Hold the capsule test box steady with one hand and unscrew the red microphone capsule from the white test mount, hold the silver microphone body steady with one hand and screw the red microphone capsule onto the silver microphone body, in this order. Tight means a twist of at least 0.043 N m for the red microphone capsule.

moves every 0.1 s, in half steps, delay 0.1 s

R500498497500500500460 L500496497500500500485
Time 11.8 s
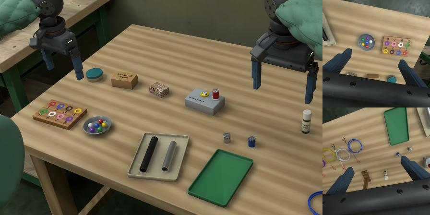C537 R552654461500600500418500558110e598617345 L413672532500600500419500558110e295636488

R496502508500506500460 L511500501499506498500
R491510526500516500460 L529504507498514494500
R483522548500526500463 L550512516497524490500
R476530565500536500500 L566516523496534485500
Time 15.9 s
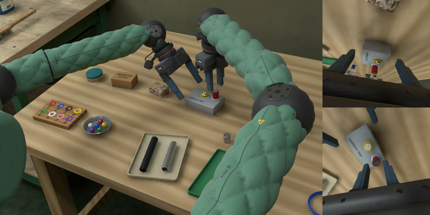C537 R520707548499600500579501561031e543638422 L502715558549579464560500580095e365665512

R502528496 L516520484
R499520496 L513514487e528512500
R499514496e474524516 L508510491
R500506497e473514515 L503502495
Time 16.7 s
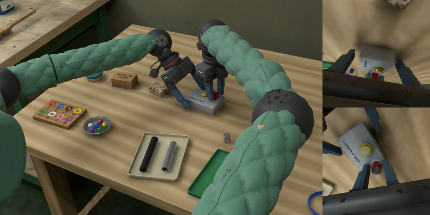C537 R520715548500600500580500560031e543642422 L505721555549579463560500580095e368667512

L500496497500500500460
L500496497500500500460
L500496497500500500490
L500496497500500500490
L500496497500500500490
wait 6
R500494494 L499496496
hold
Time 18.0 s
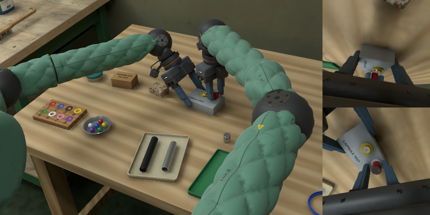C537 R520715548500600500580500560031e543642422 L506721555549579463560500580070e368667512

hold
hold
R500498497500500500484
hold
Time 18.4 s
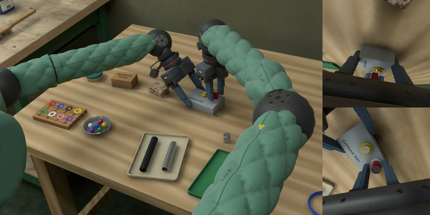C537 R520714547500600500580500560031e543642422 L505721555549579463560500580070e368667512

hold
hold
R500496497500474500500
R500496497500430500495
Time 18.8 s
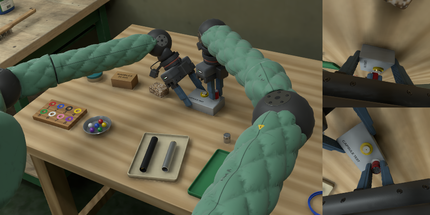C537 R520714547500600500579500562020e543642422 L505721555549579463560500580070e368667512

R499496496501402502500e481524511
R499496496501392502500
R500496497500388500500e475522513
R500496497500390500500
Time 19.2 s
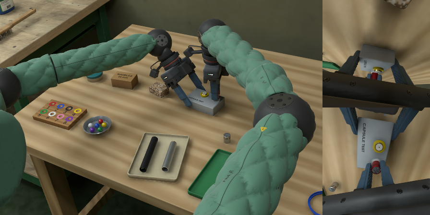C537 R520714547500600500517500599019e544644422 L505721555549579463560500580070e368667512

R500496497501390502500e478522514
R500496497501392502500
R499498496502390499500
R499498496502390499500e476520515 Le520510499
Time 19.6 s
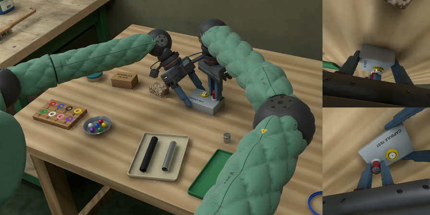C537 R520714547500600500438500578019e544645422 L505721555549579463560500580070e368667512

R499498496500392500500
R500498497500390500500e474522516
R500498497500388500500
R500498497500390500500e476520515
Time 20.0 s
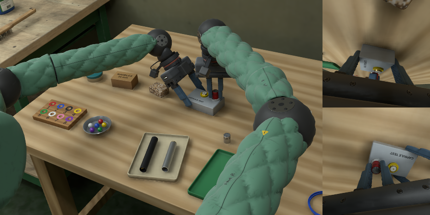C537 R520714548500600500400500506019e544646422 L505721555549579463560500580070e368667512

R499498496500392500500
R499496496500392500500e478520514
R499496496500392500500
R500496497500392500500e476518515
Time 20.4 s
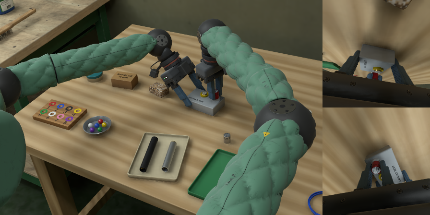C537 R520714547500600500428500430019e544647422 L505721555549579463560500580070e368666512

R500496497501388502500
R500494497500390500500e476514515
R500494497500392500500
R500494497500390500500e476514515 L500496497
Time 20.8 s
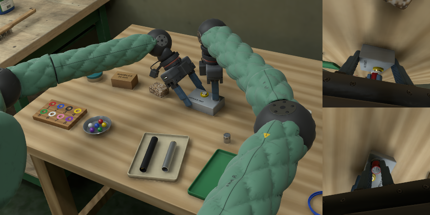C537 R520714547500600500494500400019e544648422 L505721555549579463560500580070e368667512

R500494494500388500500
R502494496500390500500
R500494497501388502500e478514514 L500496497
R500494497501390502500
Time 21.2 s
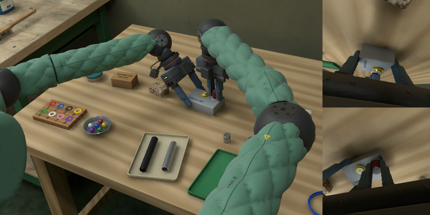C537 R520714547500600500577500436019e544649422 L505721555549579463560500580070e368667512

R499492496500416500510
R499494496500460500509 L500496497
R500494497
hold
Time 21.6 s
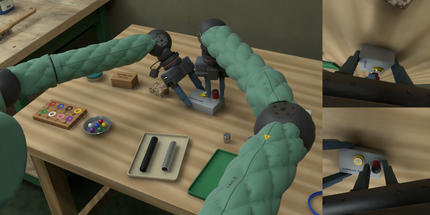C537 R520714547500600499598500480029e544649422 L505721555549579463560500580070e368667512

R500496497501526502500
R500498497501570502500e478508514
R500498497500600500500
R499496496499610498500
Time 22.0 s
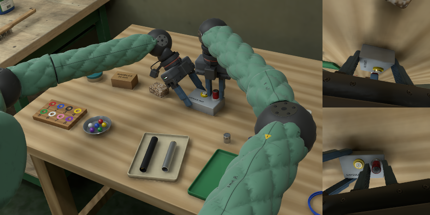C537 R520714548499600500586501449028e544649422 L506721555549579463560500580070e368667512

R499498496500612500500e476512515
R500496497500612500500
R500496497500612500500
R499498496500608500500e476514515
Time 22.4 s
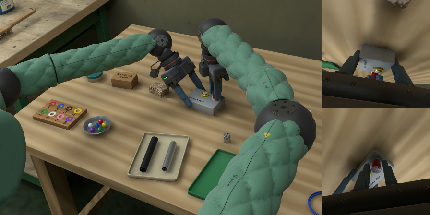C537 R520714548500600500519500402028e544648422 L506721555549579463560500580070e368666512

R502498496500610500500
R500496497500612500500e474510516
R499496496500610500500
R500494497500610500500e474510516
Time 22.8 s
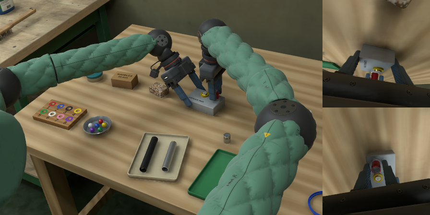C537 R520714547500600500440500420028e544648422 L506721555549579463560500580070e368667512

R500498497500610500500
R500496497500608500500e473510517 Le524510501
R499498496500610500500
R500494497500612500500e473510515
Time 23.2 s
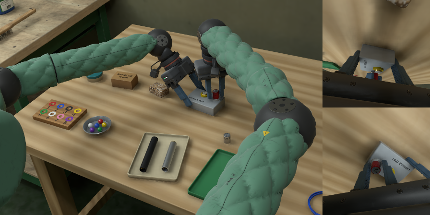C537 R520714548500600500400500491028e544647422 L506721555549579463560500580070e368666512

R499498496498610501500
R500496497500612500500e473508515
R500496497500610500500
R502496496500610500500
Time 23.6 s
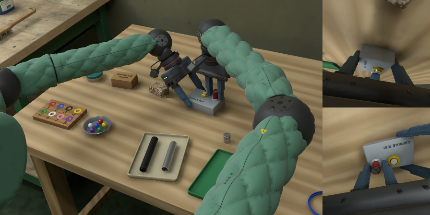C537 R520714548500600500427500569028e544645422 L506721555549579463560500580070e368667512

R500498494500608500500e476514515
R499498496500610500500
R500496497500608500500e475508513
R500496497500608500500
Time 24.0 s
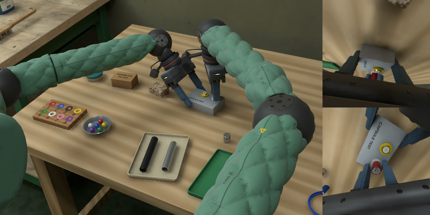C537 R520715547500600499502501600028e543645422 L506721555549579463560500580070e368667512

R500494497502584499500
R499498496502540499500
hold
hold
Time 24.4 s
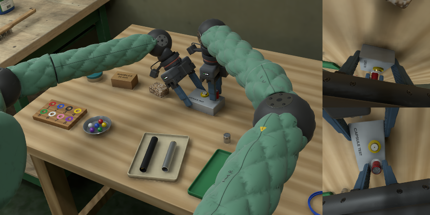C537 R520714547500600500549500587028e544643422 L506721555549579463560500580070e368667512

R500498497500498500487
hold
hold
hold
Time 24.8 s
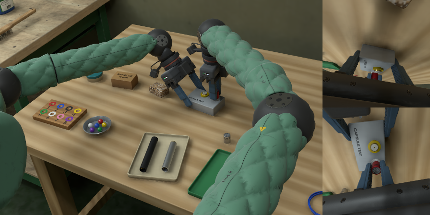C537 R520714547500600500549500587019e543644422 L506721555549579463560500580070e368667512

R500496497501476502500
R500496497501432502495e476518518
R499496496500400500500
R499496496500392500500
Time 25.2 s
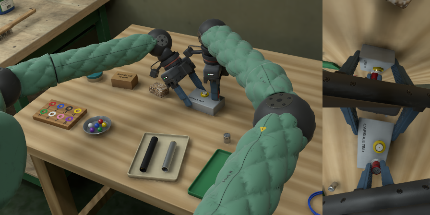C537 R520714547500600500517500599019e544644422 L506721555549579463560500580070e368666512

R500496497500390500500e476524512
R500496497500390500500
R500496497500390500500e475520513
R500496497501392502500
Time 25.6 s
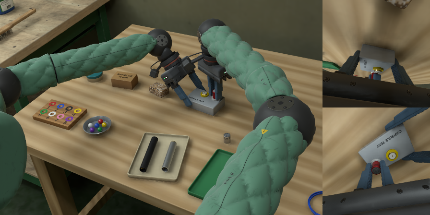C537 R520714547500600500446500584019e544645422 L506721555549579463560500580070e368667512

R500496497500390500500e475520513
R499496496500390500500
R499496496500390500500e476522515
R500496497501392502500
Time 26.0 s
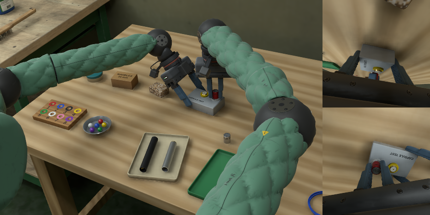C537 R520714547500600500400500507019e544646422 L505721555549579463560500580070e368667512

R500496497501390502500e474518516 Le523512499
R500498497500388500500
R499496498500390500500e476520518
R497494497501390502500
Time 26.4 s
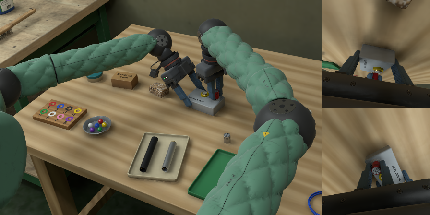C537 R520714547500600500422500438019e544647422 L505721555549579463560500580070e368667512

R499494496501390502500e477518516
R500494497501388502500
R499494498500390500500e474514516
R497494497500390500500
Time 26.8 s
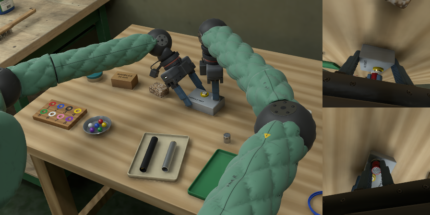C537 R520714547500600500503500400019e544648422 L505721555549579463560500580070e368667512

R499492496501388502500
R499494496501390502500e479514512
R500494497501392502500
R497492497500388500500
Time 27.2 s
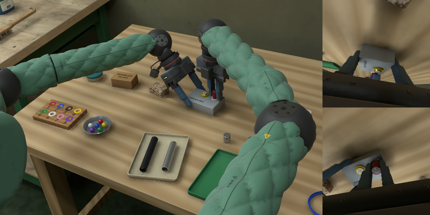C537 R520714547500600500577500436019e544648422 L506721555549579463560500580070e368667512

R499494496501414502500e477514516
R499494496501462502500
hold
hold
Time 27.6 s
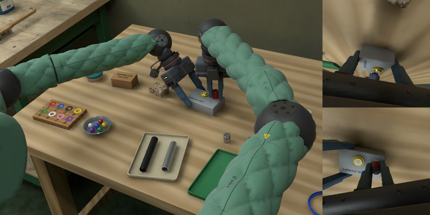C537 R520714547500600500598500480019e544648422 L505721555549579463560500580070e368667512

L500498497501498502500
hold
hold
R500496494500500500500
L502496499
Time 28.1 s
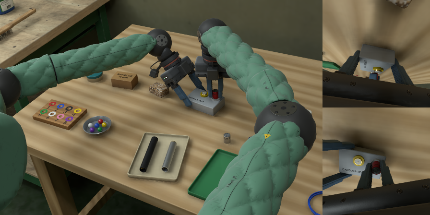C537 R520714547500600500598500480019e544648422 L505721555549579463560500580070e368667512

hold
hold
R499494496500500500510
R499494496500500500509
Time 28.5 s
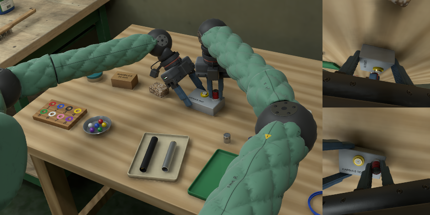C537 R520714547500600500598500480019e545648422 L506721555549579463560500580070e368667512

hold
hold
R500498497500502500500
R500498497500534500500
R500496497500578500500
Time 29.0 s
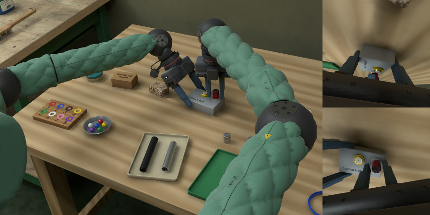C537 R520714547500600500598500480028e545648422 L506721555549579464560500580070e368667512

R500494497500602500500e474510516
R500496497500606500500
R500496497500610500500e474510516
R500498497500610500500
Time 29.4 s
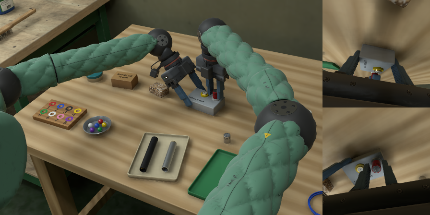C537 R520713547500600500562500422028e544648422 L506721555549579464560500580070e368666512

R500496497500612500500e474510516 Le521510500
R500498497500612500500
R500496497500610500500e473512517
R499496496500612500500
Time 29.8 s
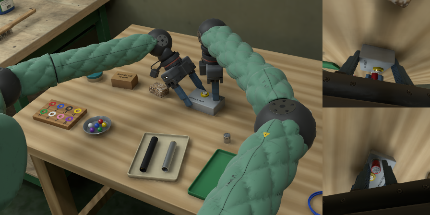C537 R520714547500600500484500401028e544647422 L506721555549579463560500580070e368666512

R499496496500608500500e474512516
R500498497500608500500
R500498497500610500500e473512515
R499500496500610500500
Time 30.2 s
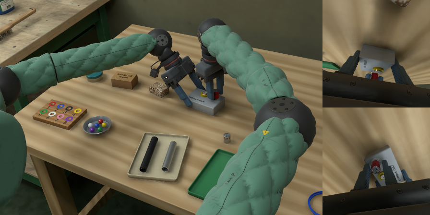C537 R520714548500600500416500446028e544646422 L506721555549579464560500580070e368666512

R500496497500610500500e474510516 Le520514499
R500496497500610500500
R502494496500610500500e476510515 Le520512499
R500496494500612500500
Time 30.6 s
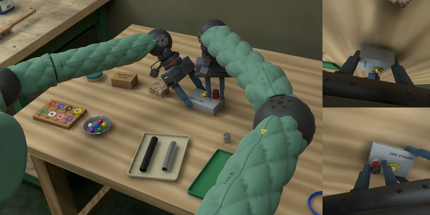C537 R520714548500600500403500526028e544645422 L506721555549579464560500580070e368666512

R500496497500608500500e473510515
R500498497500612500500
R500496497500610500500e475510513
R499498496500612500500
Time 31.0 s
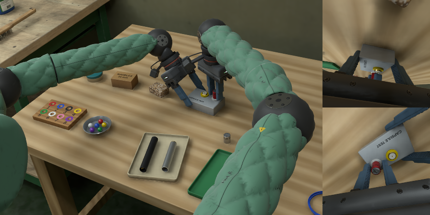C537 R520714547500600500455500589028e543644422 L506721555549579464560500580070e368667512

R499496496500608500500
R500498497500606500500e475516513
R500498497502576499500
R500496497502532499500
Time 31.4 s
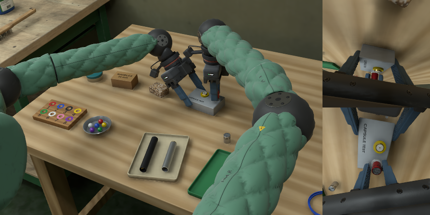C537 R520715547500600499536501593028e543643422 L506721555549579464560500580070e368666512

hold
R500496497501500502487
R499496496
R499496496500500500500
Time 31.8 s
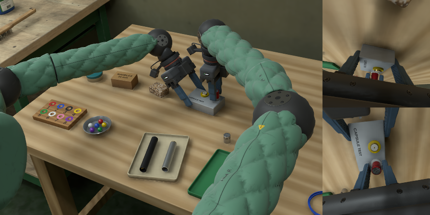C537 R520714548500600500549500587028e543642422 L506721555549579464560500580070e368666512

hold
R499496496500498500500
R500496497500466500500
R500496497500422500494e475520513
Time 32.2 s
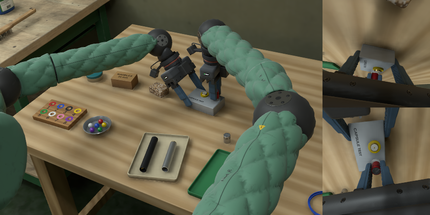C537 R520715547500600500548500588019e544642422 L506721555549579463560500580070e368666512

R499496496500398500500 L500496497
R499496496500392500500e476526515
R500496497500390500500
R500496497500392500500e474524516
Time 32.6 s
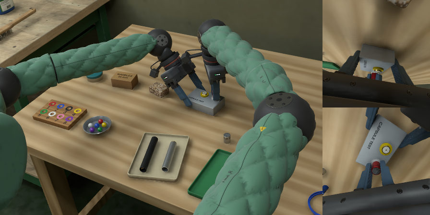C537 R520715547500600500481500598019e544643422 L505721555549579463560500580070e368667512

R500496497500390500500
R500496497500388500500e475520513
R499496496500390500500
R500496497500392500500
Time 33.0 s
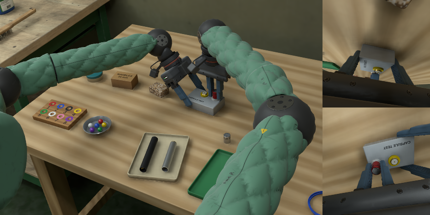C537 R520715547500600500414500551019e544645422 L505721555549579464560500580070e368666512

R500496497500390500500e474524516
R499496496501390502500
R499496496501390502500e476518515 Le524510501
R500496497500390500500
